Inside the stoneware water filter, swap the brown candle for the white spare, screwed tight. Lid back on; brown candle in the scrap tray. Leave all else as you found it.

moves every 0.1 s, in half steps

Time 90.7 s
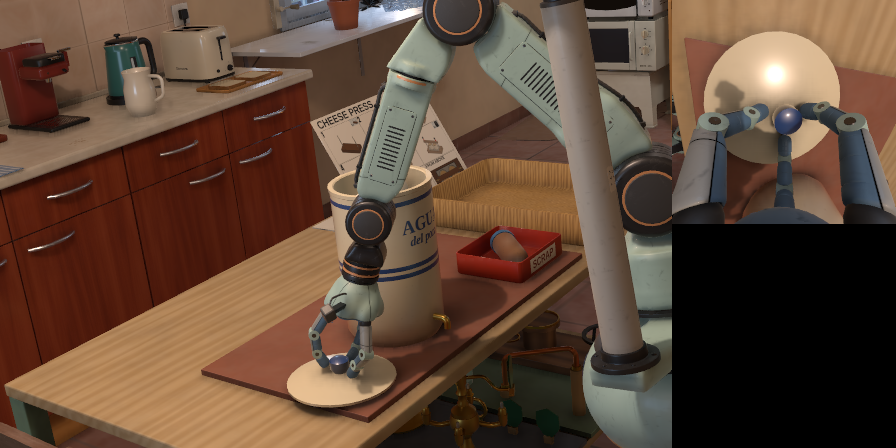C519 R480693637471596500452485587041t500472646i525514647m476515645e538557632

Rt500505500i499500500m501498502
Rt500505500
hold
Rt500505500m497501501
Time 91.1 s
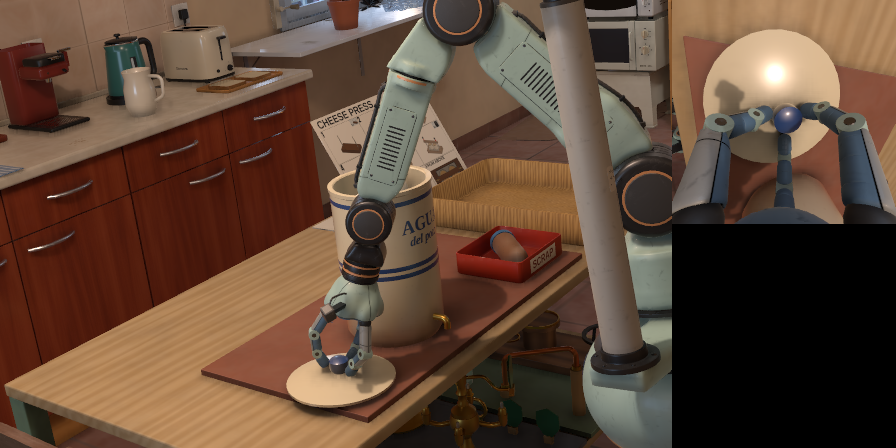C519 R480693637471596501452485586037t500477647i526515647m477514645e538557632

Rt500501500i498499499m498501501
Rt500507497i488493495m507495498
Rt500514493i478487489m518488492
Rt500520490i472483484m525484487
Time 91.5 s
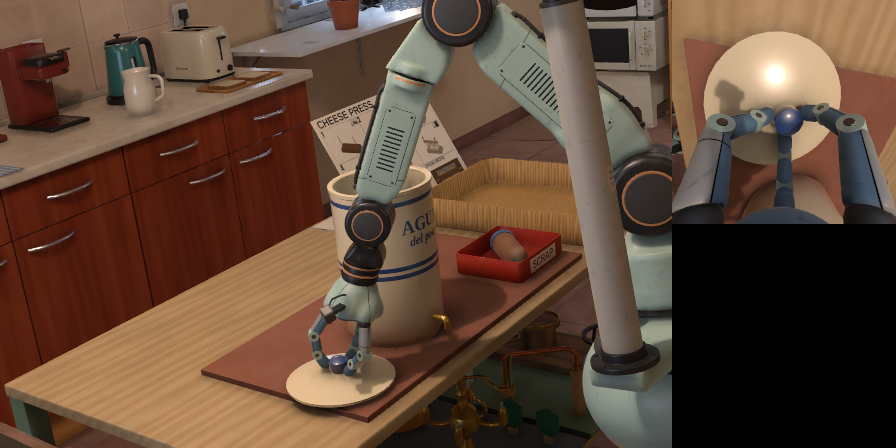C519 R479694636471596500452485586027t500481645i522515646m485509642e538557632

Rt500518491m518488490
Ri474481485m514492492
hold
hold
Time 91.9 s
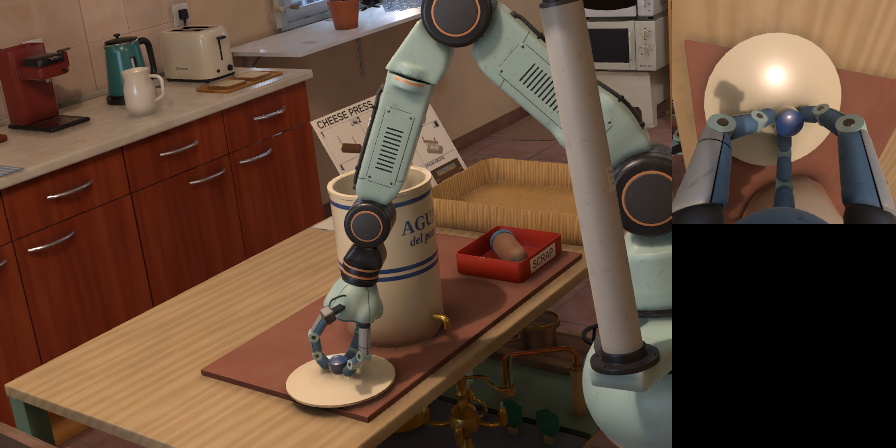C519 R479694636471596500452485586025t500481644i522515646m486508642e538557632

R500486500498500501500
R500466500497498499500i475480484m514492492
R499446503499498498500i476480485m516494492
R503428501
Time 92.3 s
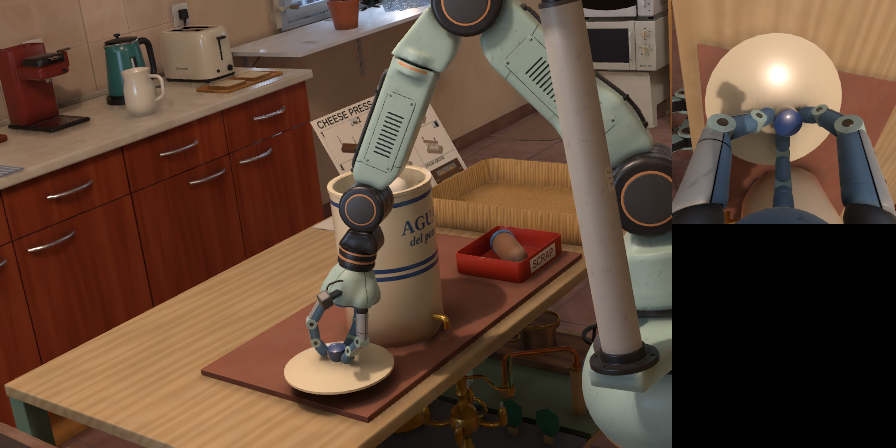C519 R479686636472596499451487586025t500480645i521515646m485507642e542554631

R502410499499500498500t500518491i478479486m517496492
R500396500
R500392500
R502390499
